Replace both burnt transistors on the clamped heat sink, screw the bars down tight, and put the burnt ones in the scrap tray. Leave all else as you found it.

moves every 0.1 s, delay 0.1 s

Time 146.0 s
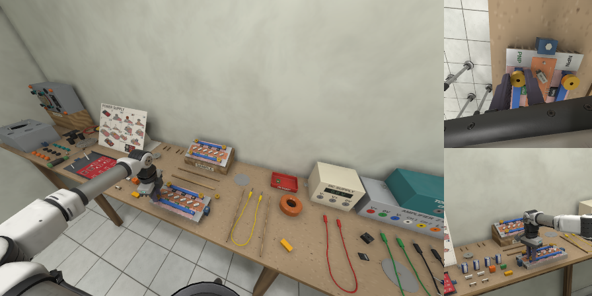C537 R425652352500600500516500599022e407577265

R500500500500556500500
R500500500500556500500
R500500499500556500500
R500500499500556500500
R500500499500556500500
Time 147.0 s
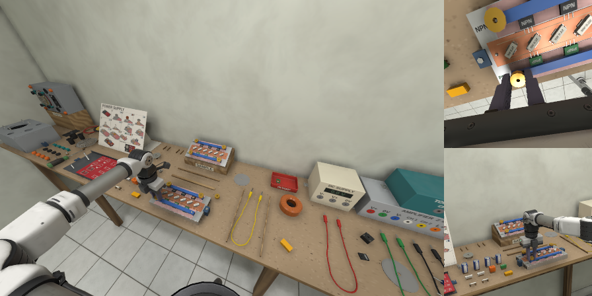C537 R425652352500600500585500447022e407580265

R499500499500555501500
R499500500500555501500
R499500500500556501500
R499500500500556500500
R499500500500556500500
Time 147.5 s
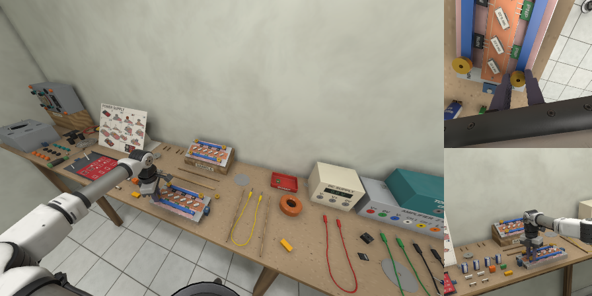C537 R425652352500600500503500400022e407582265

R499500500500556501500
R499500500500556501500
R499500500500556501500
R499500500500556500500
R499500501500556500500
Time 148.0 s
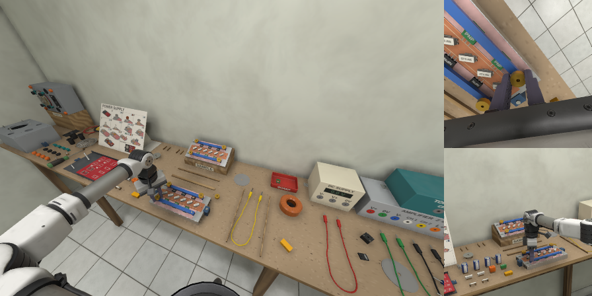C537 R425652352500600500418500442022e407582265

R499500501500552501510
R499500501500534500500
R499500501500514500500
hold
R501500500
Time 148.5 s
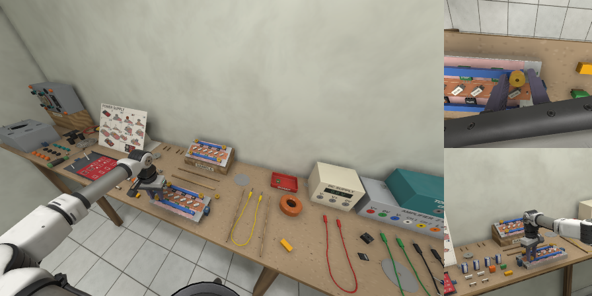C537 R425652352500600500400500508032e407582265

hold
hold
hold
R500500500500478500500
R500500500500457500500e500501500
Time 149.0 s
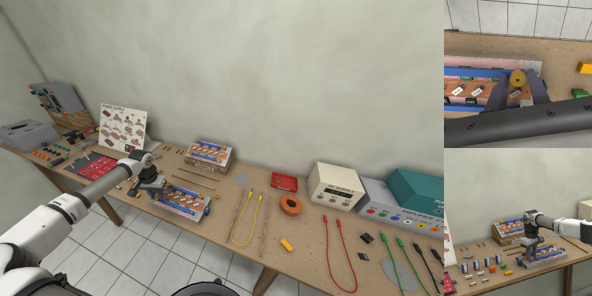C537 R425652352500600500400500506032e407582265

R500500500500445500500
R500500500500444500500
R500500500500444500500
R500500500500444500500e500500500
R500500500500444500500
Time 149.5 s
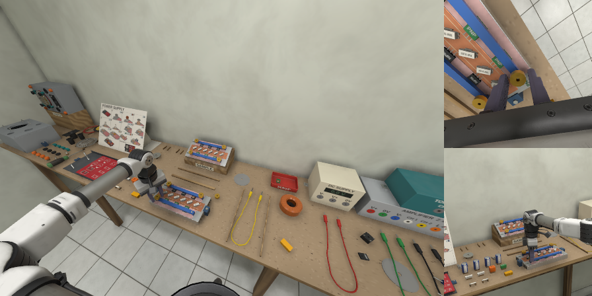C537 R425652352500600500437500422032e407581265

R500500500500444500500
R500500500500445500500
R500500500500445500500
R500500500500444500500e500499500
R500500500500444500500
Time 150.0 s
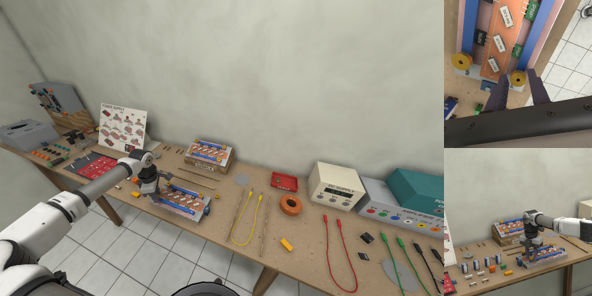C537 R425652352500600499530499404032e407581265

R500500500501444500500
R500500500500444500500
R500500499500444500500e500500500
R500500500500444500500
R500500500500444500500
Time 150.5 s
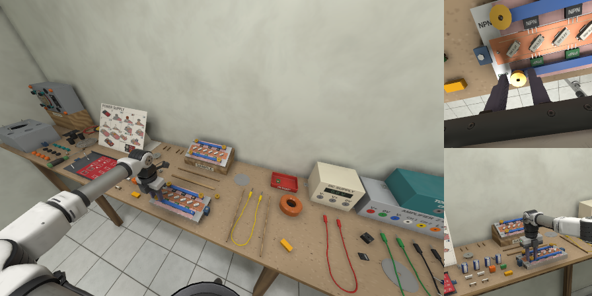C537 R425652352500600499596500472032e407580265

R500500500500444500500
R500500500500444500500
R500500500500444500500
R500500500500445500500
R500500500500445500500e500500500
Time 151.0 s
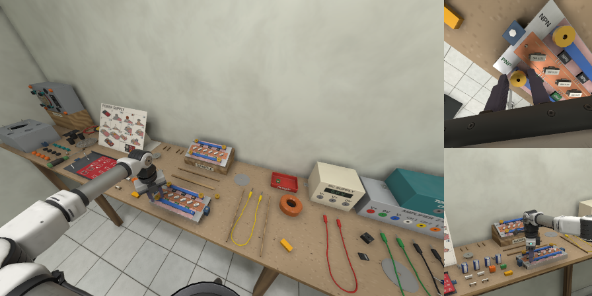C537 R425652352501600500576500564032e407578265

R500500500500444500500
R500500500500444500500
R500499500500444500500
R500500500500444500500
R500500500500444500500
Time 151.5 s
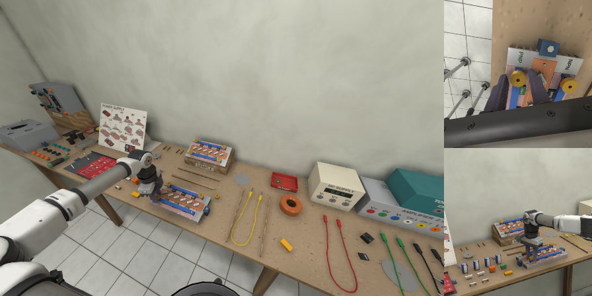C537 R425652352500600500489500599032e407577265

R500500500500448500500
R500500500500466500500
hold
R501500500500498500500
R500500500500500500468
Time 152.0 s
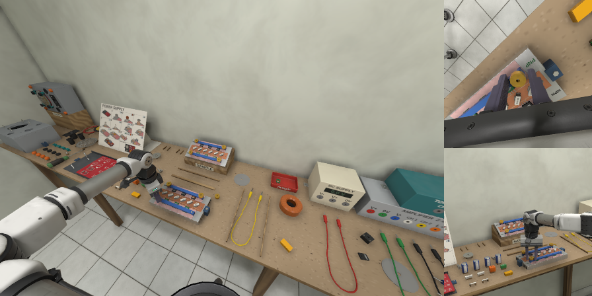C537 R425652352500600500435500576032e408575265

hold
R500500500
hold
hold
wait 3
R500500500500522500500
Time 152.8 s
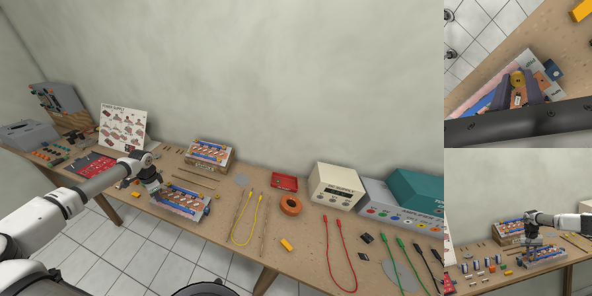C537 R425652352500600500435500576022e408575265

R500500500500544500500
R500500500500555500500e499508500
R500500500500555500500
R500500500500556500500
R500500500500556500500
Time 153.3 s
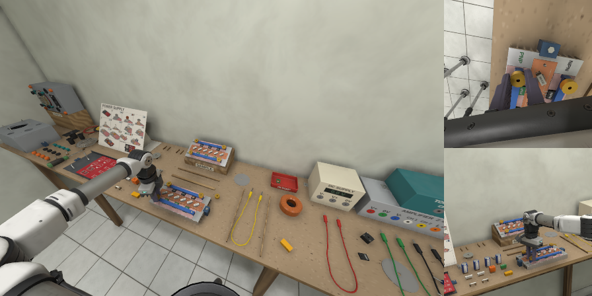C537 R425652352500600500507500600022e407577265

R500500500500556500500
R500500500500556500500
R500500500500556500500
R500500499500556500500
R500500499500556500500
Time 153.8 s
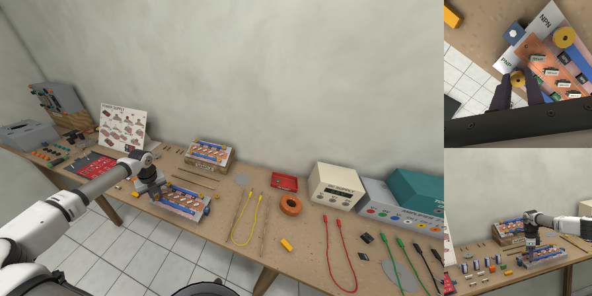C537 R425652352501600500587500549022e407579265

R500500499500556500500
R500500499500556500500
R500500499500556500500
R500500499500556500500
R499500499500556500500
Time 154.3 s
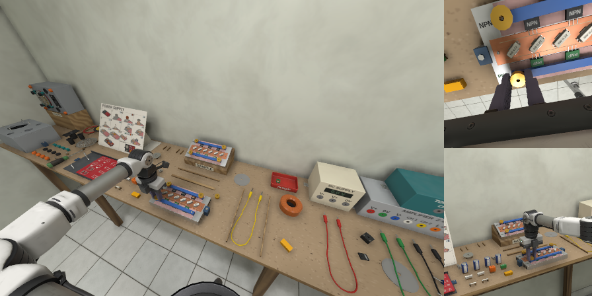C537 R425652352500600499589499455022e407580265

R499500499500556500500
R499500499500556500500
R499500500500556500500
R499500500500556500500
R499500500501556500500
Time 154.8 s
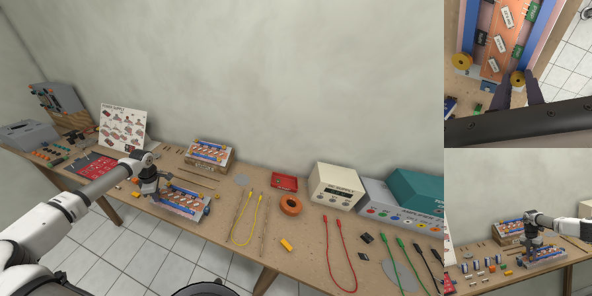C537 R425652352500600499512499401022e407581265

R499500500501556500500e499505497
R499500500500555500500
R499500500500555500500
R499500500500556500500
R499500500500553500500
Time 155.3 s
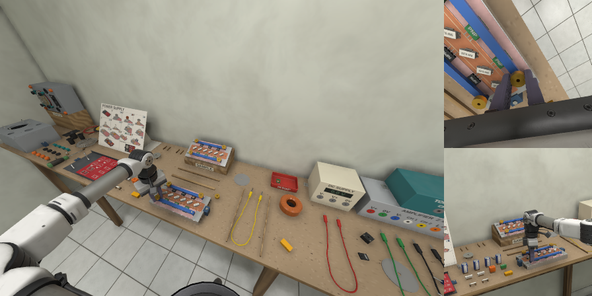C537 R425652352500600500425500434022e407582265

R499500501500535500500
R499500501500516500500
hold
hold
R499500500501501501512
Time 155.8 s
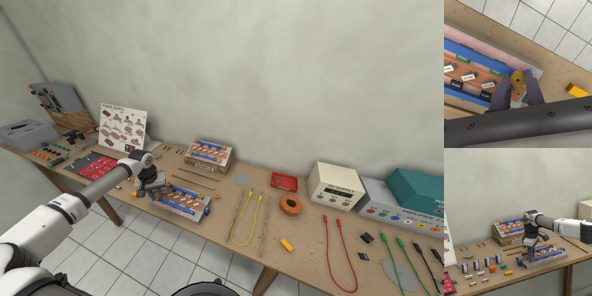C537 R425652352500600500405500469022e407582265

hold
hold
R499500500500501500500
R500500500
hold
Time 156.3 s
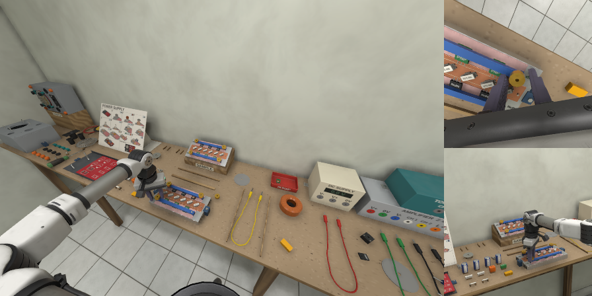C537 R425652352500600500405500469034e407582264

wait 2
R505486501500494500500
R513474502500487500500
R532473504500479500500
R550484506500472500500
R562494508500469500500
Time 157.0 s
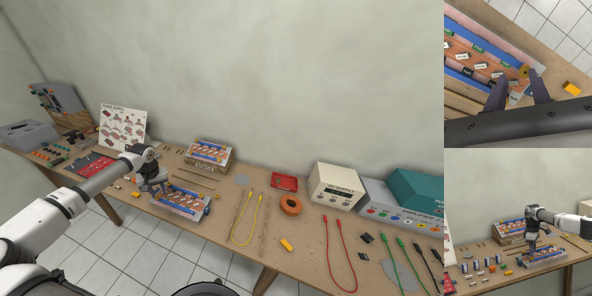C537 R431644353500600500411500454034e407578266

R563498509500468500500
R563500508500468500500e513499535
R562500508500468499500
R562500508500468499500
R563501508500468499500
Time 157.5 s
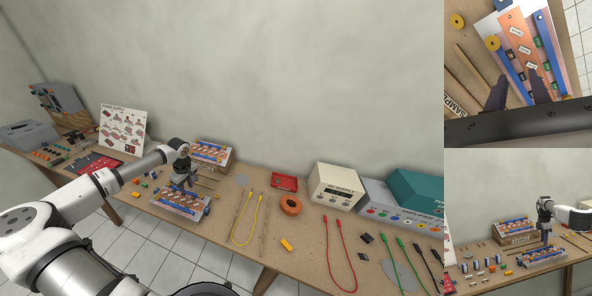C537 R462643357499600500448500414034e413576282

R562505508500468500500
R558511508500469500500
R540523506500474499500
R521531503500481499500
R506524501500490500500
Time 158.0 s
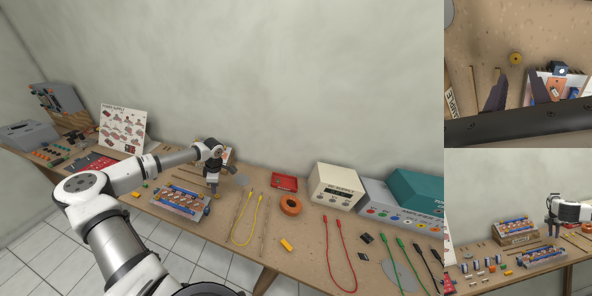C537 R491647361499600499498499400034e425576301

hold
R500501500
hold
R500502499
R500510499
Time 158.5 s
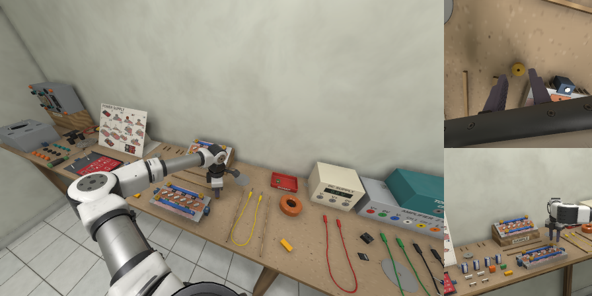C537 R493654362499600499507499400034e426579303

R500519499
R500521500
R500516500
R500508500
hold
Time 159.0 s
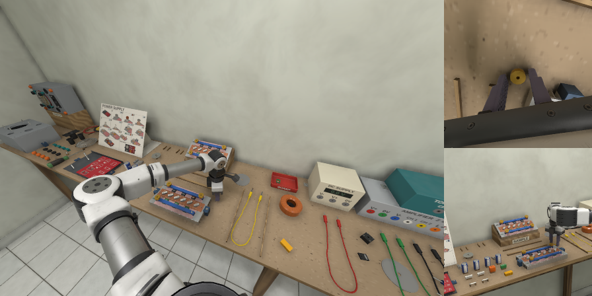C537 R493661361499600499507499400034e427582304

hold
R500499500500499499466
hold
R500500500500500500500
hold
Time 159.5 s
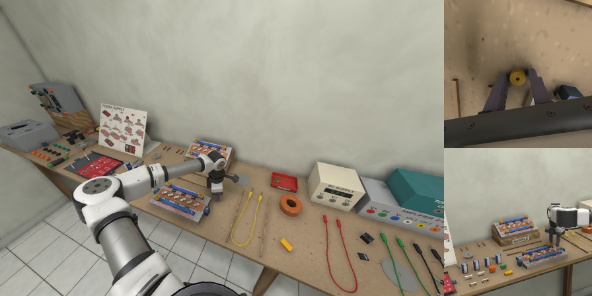C537 R493661361500600499508499400030e426583304

hold
hold
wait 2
R500493500500496500500
R500484500500489500500
R500471500500474500500
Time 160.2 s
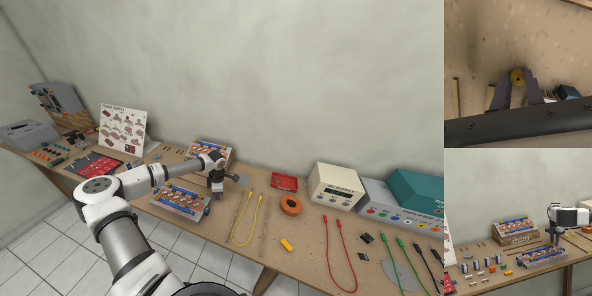C537 R493660361500600499511499401022e426582304

R499463498500459500500
R493463493500451500500
R486469486500450500500
R478480478500450500500
R472490473500449500500
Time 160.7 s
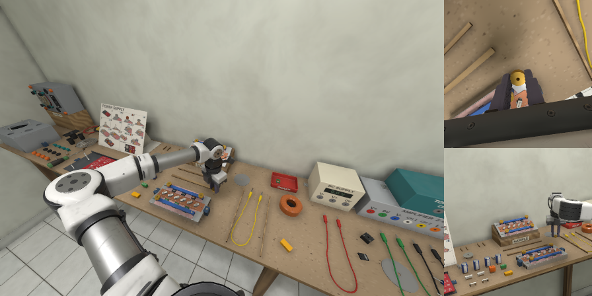C537 R489643357500600500575500434022e424573299

R469496471500449500500
R469499470500449500500
R470502470499450500500e482493460
R471506471499451500500e484496461
R475513475500458500500
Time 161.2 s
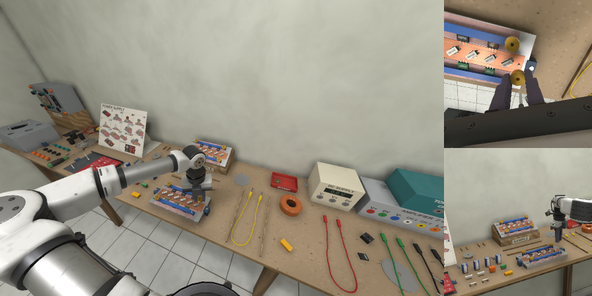C537 R474642342501600500598500518022e414566280

R480518480500468500500
R489514488499483500500
hold
hold
R500500500500500500500
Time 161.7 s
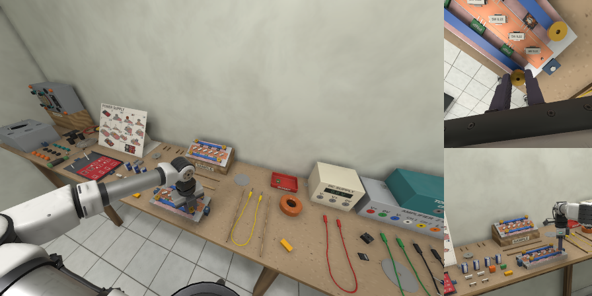C537 R467648335501600500585500553022e410567269

Re499496501
R500504501
R500507501
R500510501
R500507501
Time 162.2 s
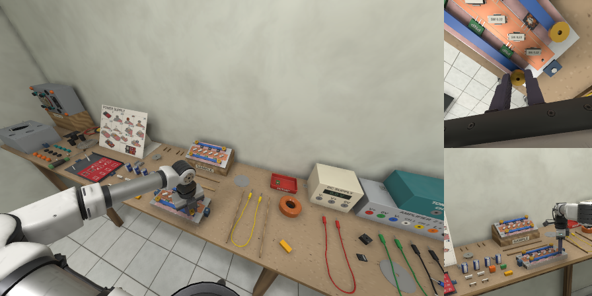C537 R467652336501600500585500553022e410569270

hold
R500503500
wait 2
R500503500500521500500
R500503500500543500500
R500503500500555500500
